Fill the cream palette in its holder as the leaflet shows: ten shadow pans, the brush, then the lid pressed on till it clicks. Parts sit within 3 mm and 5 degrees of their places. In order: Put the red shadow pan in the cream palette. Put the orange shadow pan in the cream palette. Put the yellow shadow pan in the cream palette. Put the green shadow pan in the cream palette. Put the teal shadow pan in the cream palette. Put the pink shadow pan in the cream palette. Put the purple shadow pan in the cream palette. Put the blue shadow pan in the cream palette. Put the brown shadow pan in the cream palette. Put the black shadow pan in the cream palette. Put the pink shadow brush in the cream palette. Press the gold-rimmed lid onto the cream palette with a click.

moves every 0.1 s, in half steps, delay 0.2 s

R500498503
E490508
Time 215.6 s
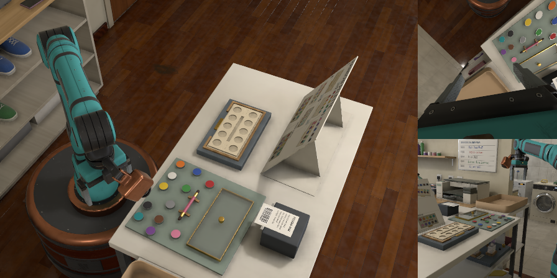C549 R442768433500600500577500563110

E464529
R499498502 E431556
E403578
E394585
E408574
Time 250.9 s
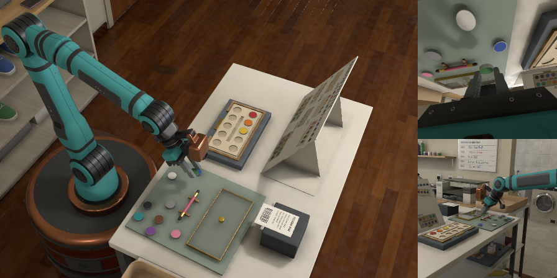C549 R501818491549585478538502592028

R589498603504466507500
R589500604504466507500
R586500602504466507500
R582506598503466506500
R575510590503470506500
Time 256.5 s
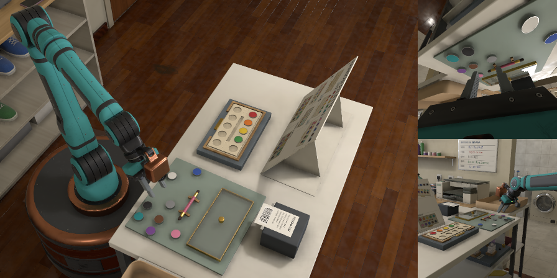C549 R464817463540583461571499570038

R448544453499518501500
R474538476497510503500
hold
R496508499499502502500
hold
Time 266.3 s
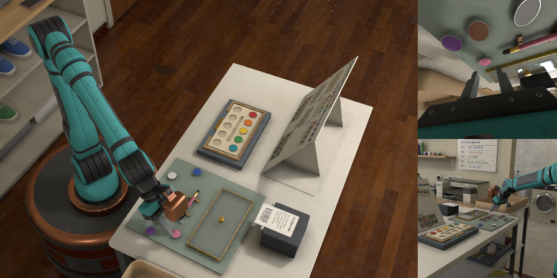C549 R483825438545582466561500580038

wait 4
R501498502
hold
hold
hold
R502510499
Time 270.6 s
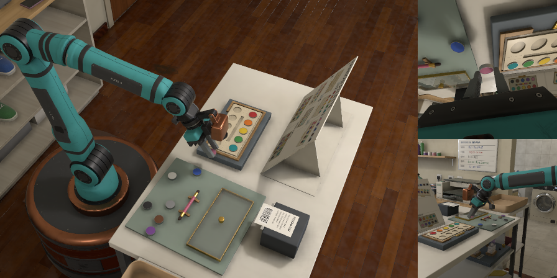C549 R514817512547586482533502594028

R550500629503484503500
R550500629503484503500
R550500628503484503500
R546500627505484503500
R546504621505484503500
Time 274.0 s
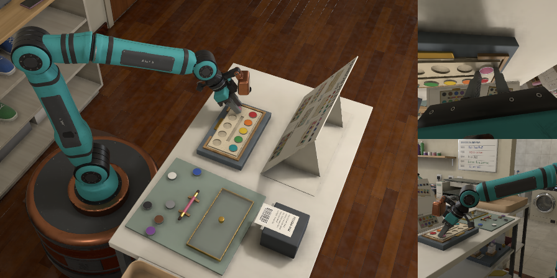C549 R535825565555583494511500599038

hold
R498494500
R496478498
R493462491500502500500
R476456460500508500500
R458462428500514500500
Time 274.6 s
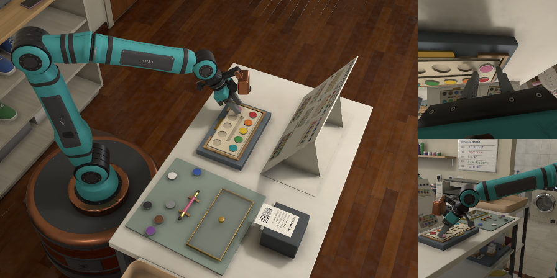C549 R535821564555583494511500599038

R439476399500520500500
R433488387500522498500
R430494380498524498500
R429498378498524500500
R429498380498524500500
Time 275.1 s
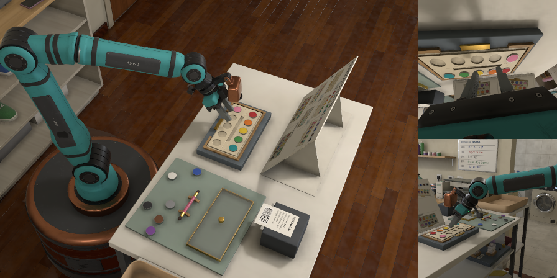C549 R522817542554583486526499597038

R430500379498524501500
R429500380498524501500
R428498379498524501500
R429498378498524501500
R428498379498526501500
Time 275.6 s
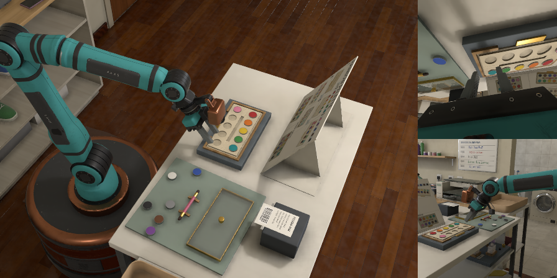C549 R507817516551583477542499591038

R430500379498526501500
R429500379498526501500
R429498379498524501500
R430498379498524501500
R429498379497524502500
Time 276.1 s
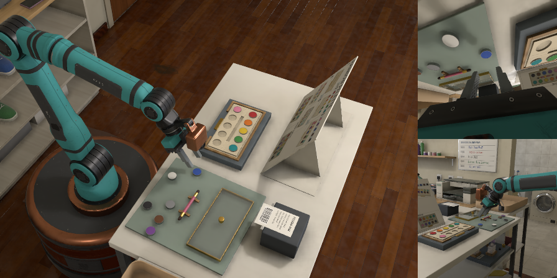C549 R492817489546583469558499582038

R430498378496524501500
R429498378496524501500
R428498378498526501500
R428500379499526501500
R428502380499524501500
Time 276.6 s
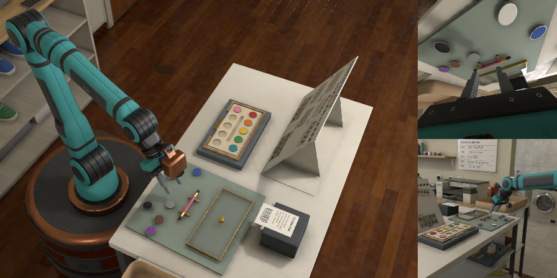C549 R478817465540583461570499571038

R433514387499522501500
R441526400499520502500
R458540429499516502500
R475542460497510500500
R489530484
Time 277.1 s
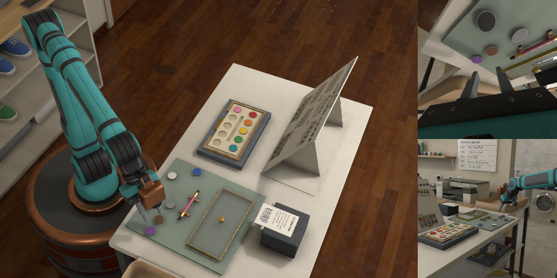C549 R465821442534583456580499560038

hold
R498502499
hold
hold
hold
hold
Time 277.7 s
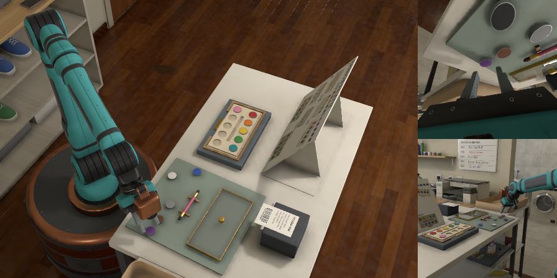C549 R464825440533583454582500558038

R500498503
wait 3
R501512498
R503524495
R503530495
R501524498
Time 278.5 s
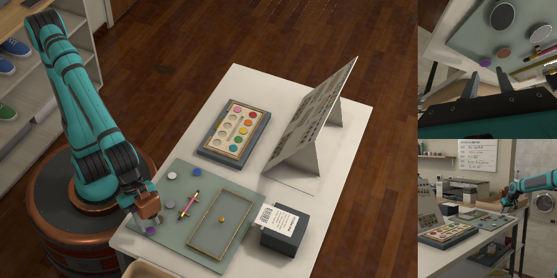C549 R464826440533583454582500558038

hold
R499504502
hold
hold
R499498502500500500485
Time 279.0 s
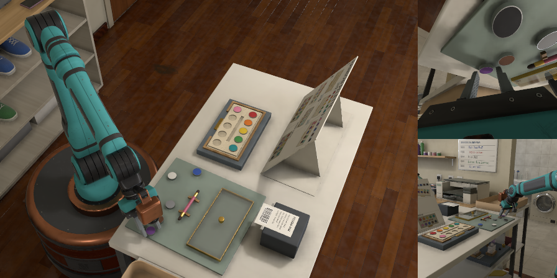C549 R465831440533583454582500558038

hold
hold
hold
R499488502500500500492
R499468502
R507446515500496500500
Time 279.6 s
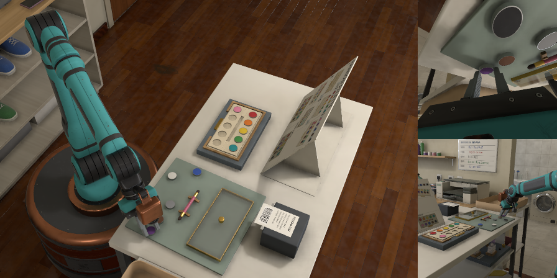C549 R465830440533583454582500558028

R519428538500490500500
R539432570500484503500
R553450597502478504500
R564476613502472504500
R568492622503470503500
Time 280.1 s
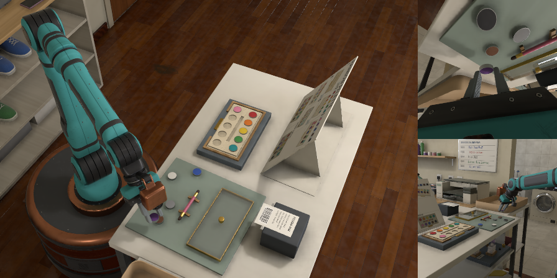C549 R470818449535583457577501564028

R570498625503468503500
R569500626504470501500
R570500626504468502500
R570500627505470503500
R570500625505468504500
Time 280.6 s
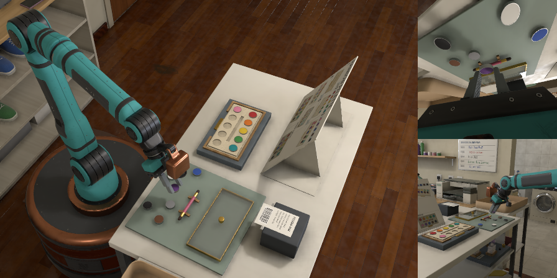C549 R487817478541585468559502581028

R570498626504470502500
R570500626504468502500
R569498626504468502500
R569500627504468503500
R568500627503470503500
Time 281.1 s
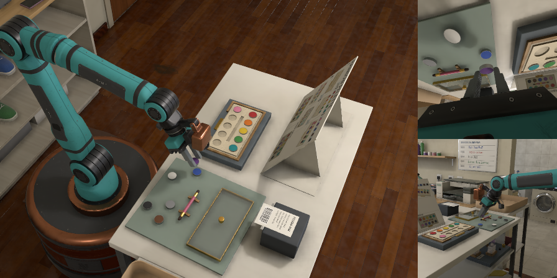C549 R500817502544587478541503591028

R568500628503470503500
R569500626506468504500
R569500626505468503500
R570500627505468503500
R567502623503470504500
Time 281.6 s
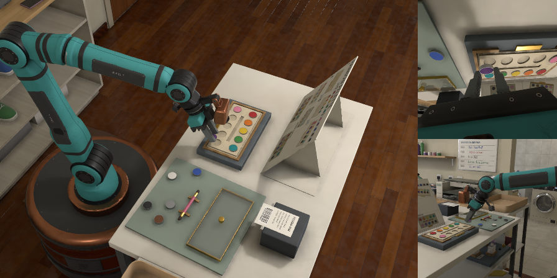C549 R515817529545589489519502598028

R564504618505472503500
R554512599504476504500
R539520576504482502500
R523518545502488500500
R508512522
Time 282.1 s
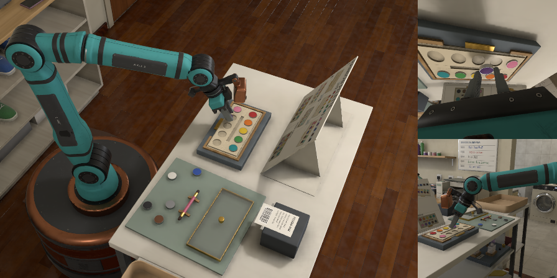C549 R529820554544590500499501600028

R502504508
hold
R498498500
hold
hold
hold
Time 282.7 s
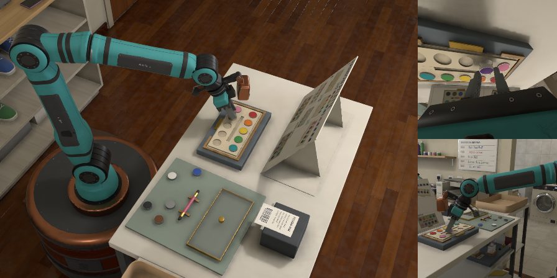C549 R530821555544590501497500600028

R496496500
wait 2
R500504500
R502510502
R502514502
R500512502
R498508500500500494500
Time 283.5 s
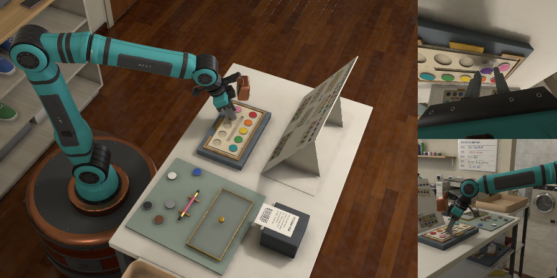C549 R530822555544590501497500600028

R498504500500500488500
R496502500500500482500
R494502500501500480500
R496500500500500484500
R496500500
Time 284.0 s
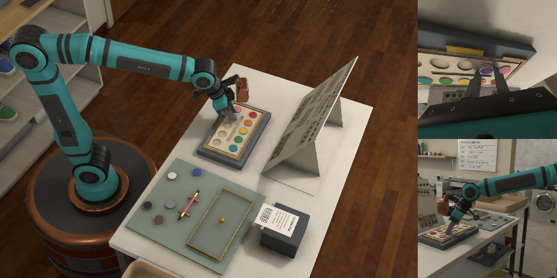C549 R530824555552586501497500600028

hold
hold
R498498500500500500510
hold
hold
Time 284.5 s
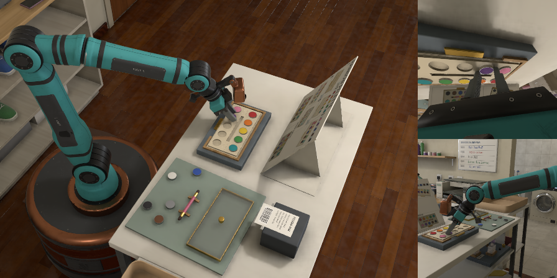C549 R530825555555584501497500600038

hold
R498494502
R496480500
R492464492500502500500
R477458465500508500500
R462462433500514500500
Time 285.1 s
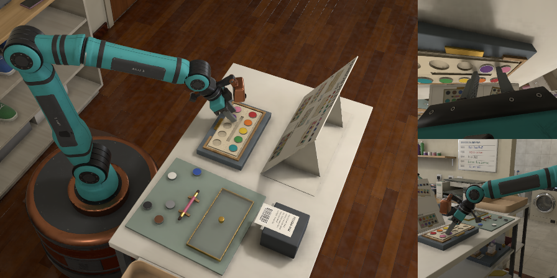C549 R530822555555584501497500600038

R447476405500520500500
R439486393500522498500
R435494386498524498500
R433498385498524498500
R433498383498524500500
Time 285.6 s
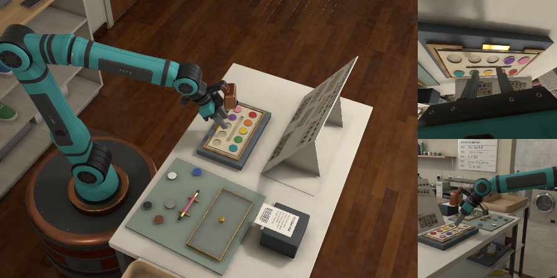C549 R519817536555583495511499599038

R434500382498524500500
R434500384498524500500
R436504385498524500500
R440516393498522500500
R448528407498520501500
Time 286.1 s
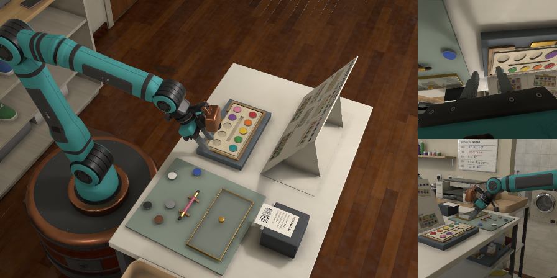C549 R504818508553583484530499596038

R462540437498514501500
R476540464
R491530486498504501500
hold
hold
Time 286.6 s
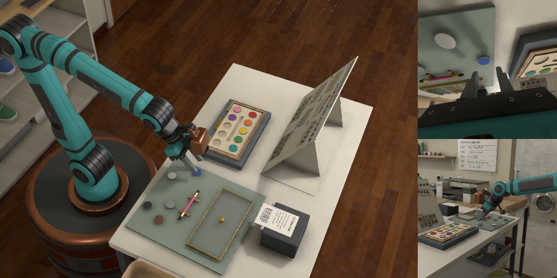C549 R498825497552583480537499593038

R498498501
hold
R498500501
R502512499
R506524498
R507528497
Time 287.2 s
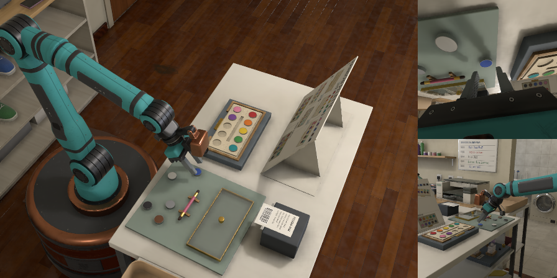C549 R498826497552583479537500593038

R504522499
R501512502
hold
hold
hold
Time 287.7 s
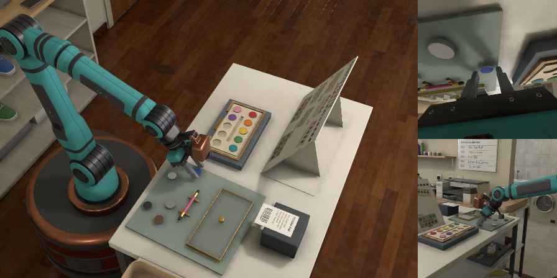C549 R499831497552583479537500593038

hold
R498498501
R498498501499500498484
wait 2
R498498501500500500500
R498488501
R499470503500500500492
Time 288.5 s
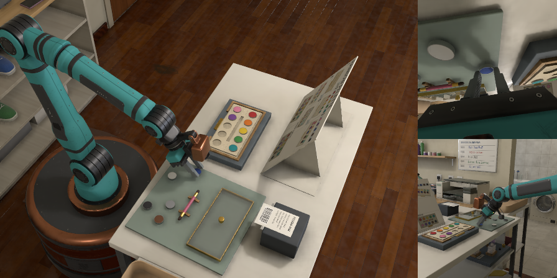C549 R499831497552583479537500593029

R505448513501496502500
R516430535501492502500
R531432563500484506500
R548450591500476506500
R558474609501470508500
